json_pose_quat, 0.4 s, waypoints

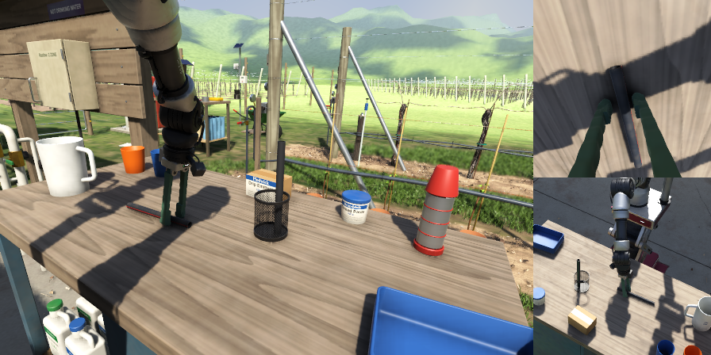R 623 253 19, -2 20 -98, -100 -7 0, 32. Camera 198 -282 345, 81 50 -32, 53 -84 3
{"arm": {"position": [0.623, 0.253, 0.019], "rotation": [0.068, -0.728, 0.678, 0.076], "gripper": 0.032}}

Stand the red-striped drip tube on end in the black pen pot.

{"arm": {"position": [0.624, 0.254, 0.019], "rotation": [0.068, -0.728, 0.678, 0.077], "gripper": 0.012}}
